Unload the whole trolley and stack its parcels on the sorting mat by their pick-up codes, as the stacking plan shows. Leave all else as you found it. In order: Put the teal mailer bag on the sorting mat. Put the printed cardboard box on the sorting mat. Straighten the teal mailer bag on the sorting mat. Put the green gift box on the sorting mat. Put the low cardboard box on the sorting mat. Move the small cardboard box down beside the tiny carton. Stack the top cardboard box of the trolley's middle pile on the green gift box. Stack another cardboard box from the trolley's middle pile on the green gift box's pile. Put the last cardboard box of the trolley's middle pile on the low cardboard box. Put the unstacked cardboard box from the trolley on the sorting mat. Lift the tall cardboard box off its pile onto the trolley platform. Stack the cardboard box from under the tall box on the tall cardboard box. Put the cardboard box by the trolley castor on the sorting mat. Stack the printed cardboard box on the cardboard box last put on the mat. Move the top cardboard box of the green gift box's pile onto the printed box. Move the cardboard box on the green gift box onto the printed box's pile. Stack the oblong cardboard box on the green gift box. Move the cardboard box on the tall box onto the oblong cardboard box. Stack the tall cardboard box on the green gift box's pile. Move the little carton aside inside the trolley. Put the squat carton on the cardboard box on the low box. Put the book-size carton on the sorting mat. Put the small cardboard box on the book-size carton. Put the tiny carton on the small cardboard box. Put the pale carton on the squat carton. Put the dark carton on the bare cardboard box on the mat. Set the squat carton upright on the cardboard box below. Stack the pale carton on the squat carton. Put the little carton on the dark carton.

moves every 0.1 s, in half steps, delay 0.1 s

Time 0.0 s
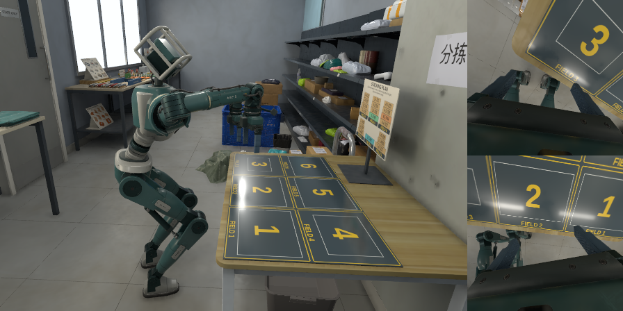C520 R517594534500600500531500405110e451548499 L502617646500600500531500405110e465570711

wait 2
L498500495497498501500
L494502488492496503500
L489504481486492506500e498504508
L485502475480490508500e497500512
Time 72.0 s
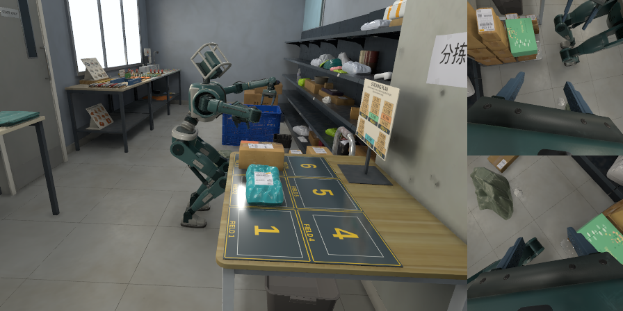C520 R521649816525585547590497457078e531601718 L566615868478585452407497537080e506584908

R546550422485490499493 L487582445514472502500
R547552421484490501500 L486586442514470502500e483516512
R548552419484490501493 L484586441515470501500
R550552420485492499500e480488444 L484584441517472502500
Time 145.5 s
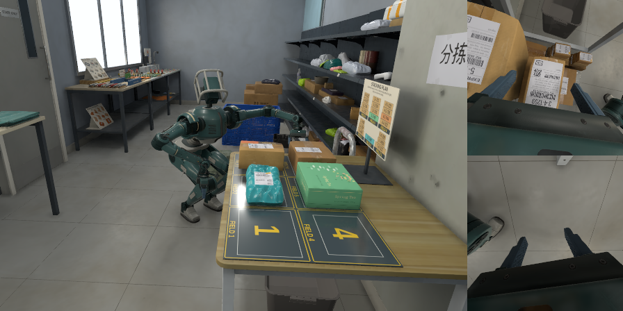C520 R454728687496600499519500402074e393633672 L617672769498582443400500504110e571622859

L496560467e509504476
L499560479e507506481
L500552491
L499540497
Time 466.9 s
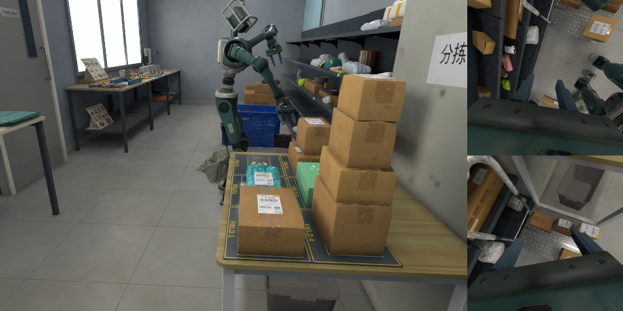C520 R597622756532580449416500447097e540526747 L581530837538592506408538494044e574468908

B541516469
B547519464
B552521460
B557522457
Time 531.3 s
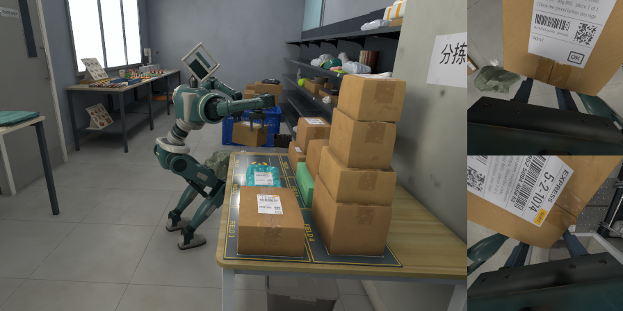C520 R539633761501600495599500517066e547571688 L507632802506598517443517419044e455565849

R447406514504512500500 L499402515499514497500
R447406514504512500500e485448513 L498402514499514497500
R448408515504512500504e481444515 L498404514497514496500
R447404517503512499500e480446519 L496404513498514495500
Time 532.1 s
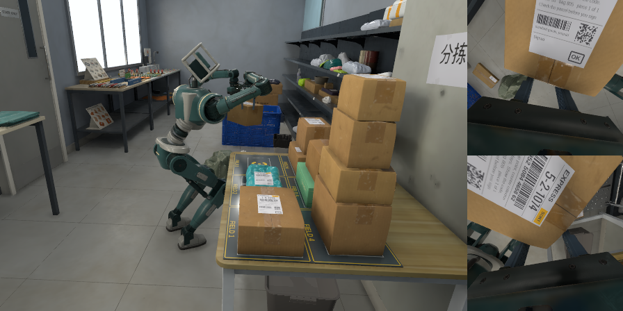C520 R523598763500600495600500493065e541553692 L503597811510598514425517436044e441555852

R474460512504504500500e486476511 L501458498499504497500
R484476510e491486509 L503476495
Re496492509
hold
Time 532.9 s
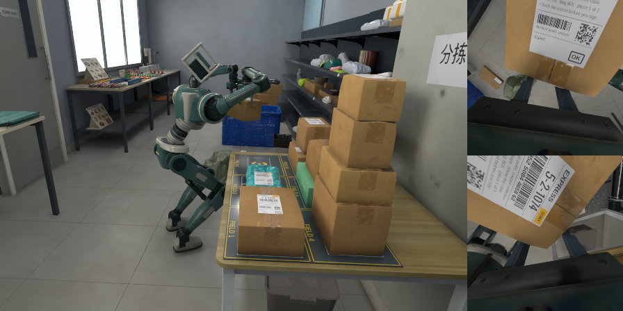C520 R520592763499600495599501488065e539549693 L502591812511598514422517439044e439552851

B481487500
B473481500
B467477500
B462473500
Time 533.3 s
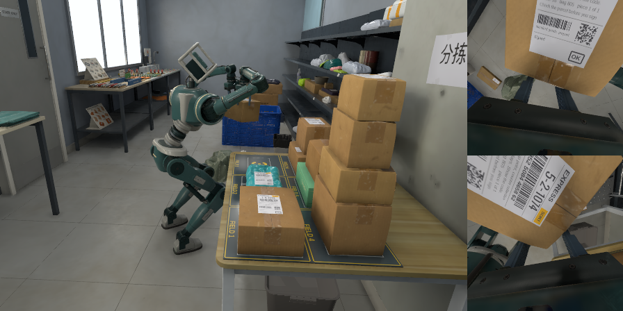C520 R514592751499600495599501488065e533549681 L496591800511598514422517439044e433552839

L503494488 B457469500
B453466500
R492494507 B450465500
B450465500
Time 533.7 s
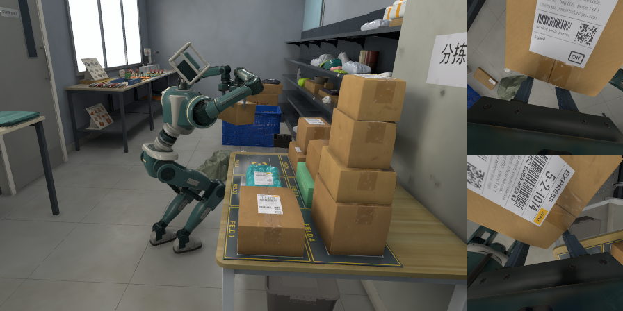C520 R506592731499600495599501488065e526549664 L488590780511598514422517439044e426552822

B451465500
B452465500
B455468500
B458470500
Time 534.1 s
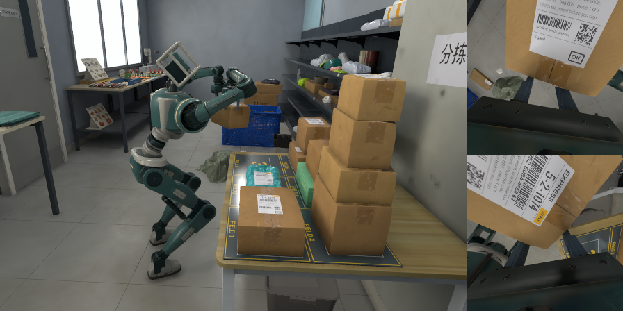C520 R495592707499600496599501488065e515549640 L477590756511598515422517439044e415552798

B463474500
B469478500
B476483500
B484489500
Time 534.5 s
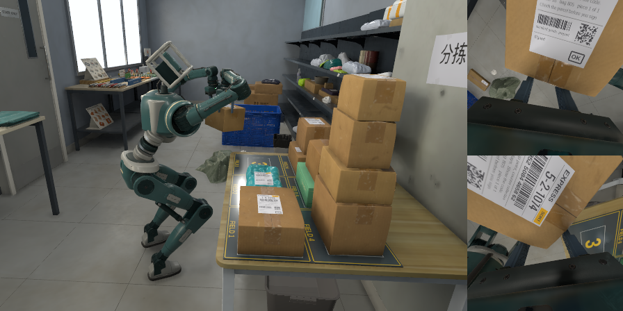C520 R487592688499600496599501488065e506549618 L469590737511598515422518439044e406552777

B492494500
hold
B501497498
B502494494
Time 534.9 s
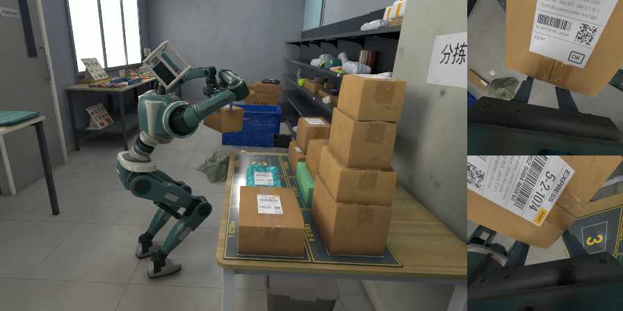C520 R486592686499600496599501488065e505549616 L468590735511598515422518439044e405552774

B503490490
B504487487
B505483485
B506480482
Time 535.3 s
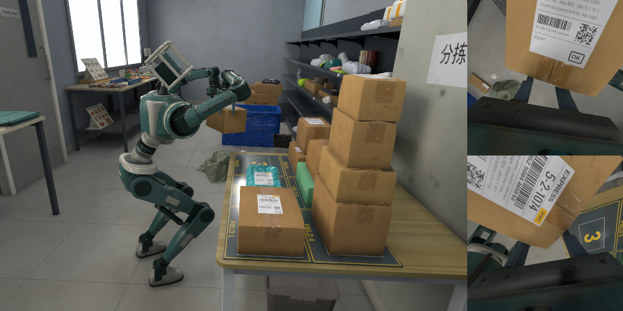C520 R491592679499600495599501484065e508549608 L475590728511598514420518442044e414552770

B507478479
B508476476
B509473474
B509471472
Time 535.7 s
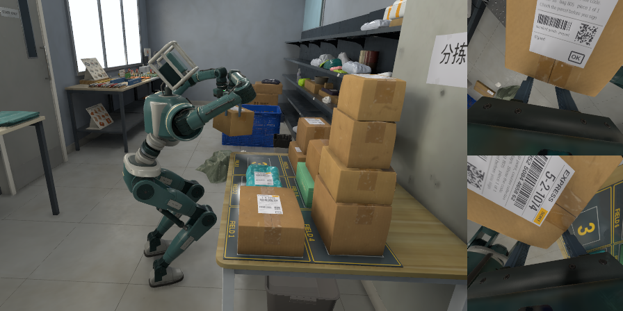C520 R500592667498600496598501478065e511549597 L487590717512598513417518447044e426552764

B510469470
B510466468
B511465467
B511464465
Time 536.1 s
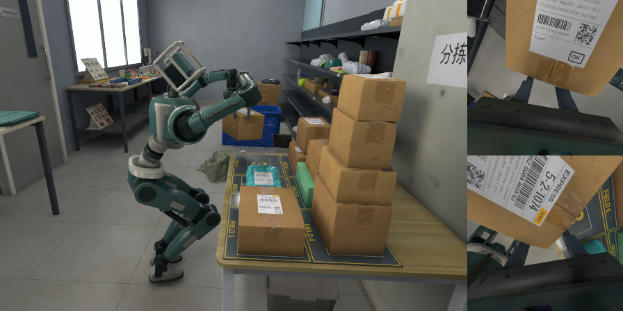C520 R512592647498600496595501469065e516549577 L503591698513598512412517455044e446552751

B512463464
B512461463
B512460462
B512460462
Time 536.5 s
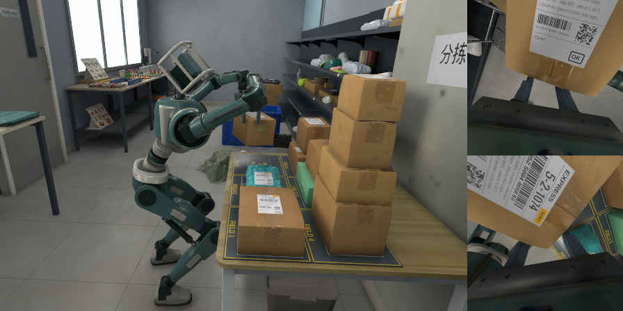C520 R523592622497600496591501459065e519549553 L520590674515598511408517465044e469552733

B512461462
B512462463
B512462463
B512462464
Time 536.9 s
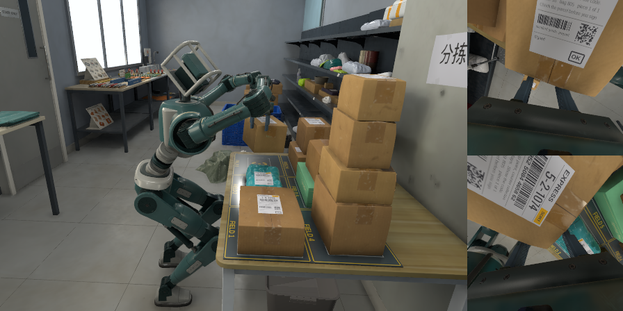C520 R531592596497600496586501448065e520549527 L535590648516598509404517476044e491552712

B511463465
B511464466
B511466467
B510468469
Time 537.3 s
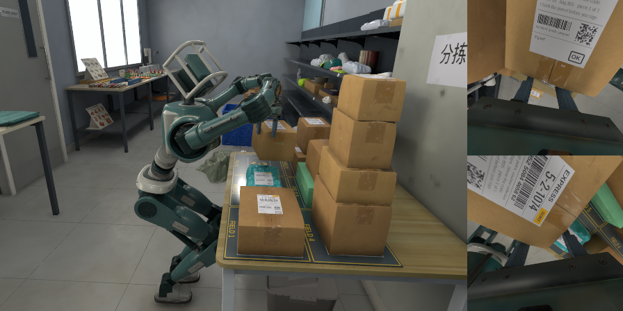C520 R537592567497600497579501439065e517549497 L546590618517598507402518488044e513552684

B509470471
B509473474
B508475476
B507478479
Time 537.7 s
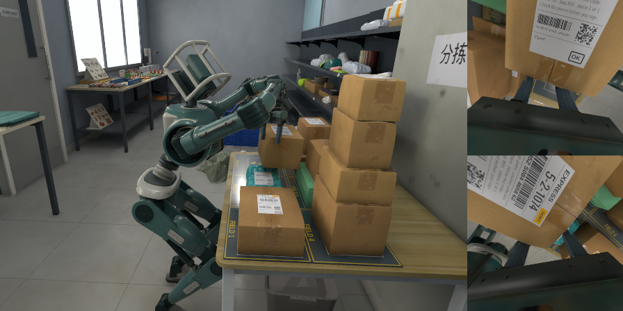C520 R539592547496600497574501432065e513549479 L553591597517598506402517496044e524552666

B506481481
B506484484
B505487487
B504490490
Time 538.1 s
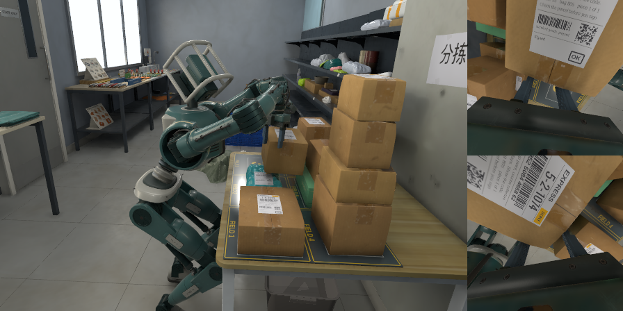C520 R539592535496600497570501429065e510549468 L555590585518598505402517501044e531552654

B502493493
B501496497
hold
hold
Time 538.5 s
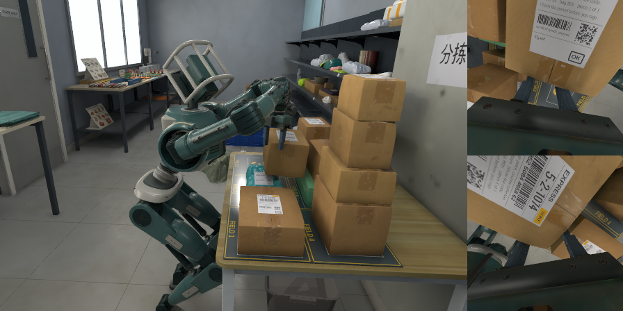C520 R539592532496600497569501428065e509549466 L556590581518598504402518502044e532552651

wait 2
L496494489
R499486511e501486507 L496486489e501488494
R499472511e501472507 L496472489e501474494
R499456511e503460508 L496456489e501460494
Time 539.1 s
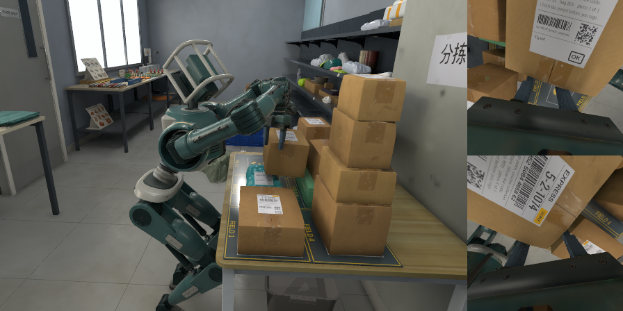C520 R539590532496600497569501428065e509546466 L556589581518598504402517502044e532550651

R499446511e502452510 L496446489e501452494
R499442511e502450510 L496444489e501450494
R499448511e503452508 L496448489e501452494
R501452512e501452507 L496450489e501454494
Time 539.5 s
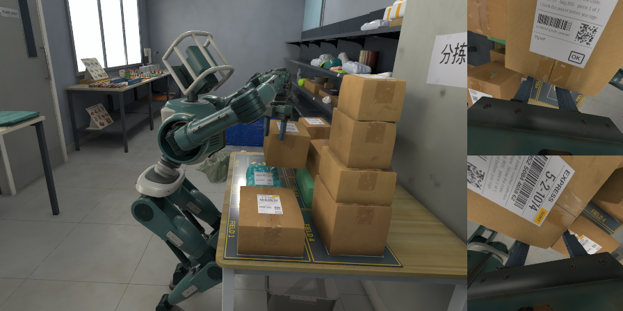C520 R539581532496600497569501428065e509539466 L556580581518598504402518502044e532542651

R501452512e501454507 L496452489e501454494
R499454511e503454508 L496454489e500456496
R498454513e501456507 L496454489e500454496
R499456511e501456507 L496456489e500456496
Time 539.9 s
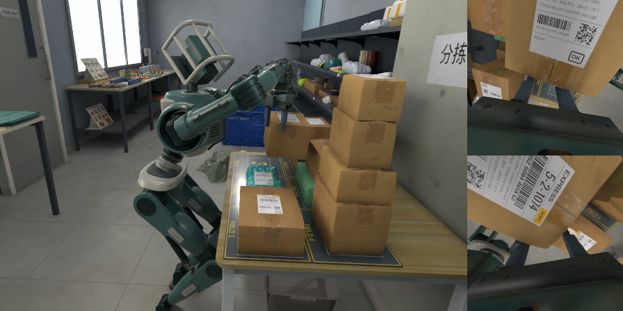C520 R539572532496600497569501428065e509530466 L556571581518598504402518502044e532533651

R499464511e504460506 L496464489e502460496
Re505474504 L496480489e504474497
hold
hold
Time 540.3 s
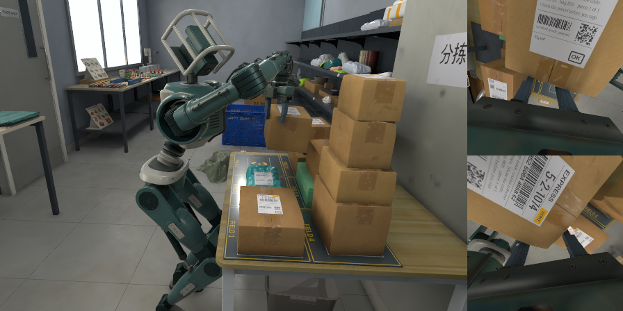C520 R539566532496600497569501428065e509522466 L556564581518598504402518502044e532526651

hold
hold
R500480513 L496482489
R503470512 L497470488
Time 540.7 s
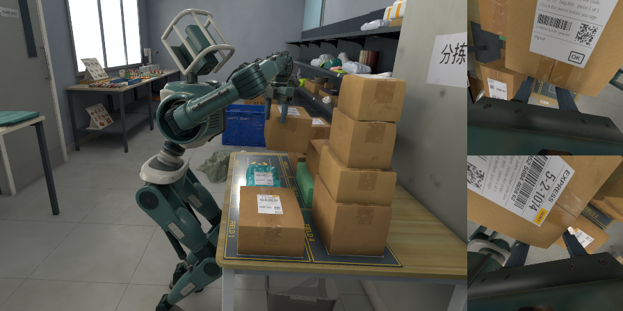C520 R539566532496600497569501428065e509523466 L556564581518598504402518502044e532526651

R513462511 L506464483
R525462508 L521462479
R544466506 L539468474
R559474502 L554474471
